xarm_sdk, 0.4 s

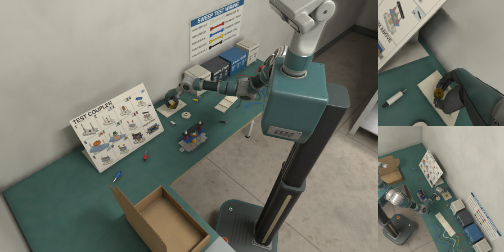R 607 -349 52, 0 0 -100, 99 -13 0, 22, tips 15 28 124, 24 65 125, 6 65 125, -9 41 57, -21 41 52. Base. Camera 167 746 1113, 20 -66 -72, -96 -29 0
arm.set_servo_cartesian([607.4, -348.9, 52.3, -179.8, 0.1, 82.5])
arm.set_gripper_position(197)
arm.move_thumb(15.3, 27.8, 124.1)
arm.move_index(23.6, 65.2, 125.3)
arm.move_middle(6.3, 64.8, 125.2)
arm.move_ring(-9.4, 41.2, 57.2)
arm.move_little(-21.4, 41.1, 52.0)
base.move(0.0, 0.0, 0.0)

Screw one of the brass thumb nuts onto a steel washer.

arm.set_servo_cartesian([588.1, -323.8, 79.0, -179.7, 0.2, 99.9])
arm.set_gripper_position(61)
arm.move_thumb(16.3, 38.8, 121.1)
arm.move_index(22.6, 60.2, 124.3)
arm.move_middle(6.3, 58.8, 123.2)
arm.move_ring(-10.4, 42.0, 56.6)
arm.move_little(-21.1, 41.3, 51.8)
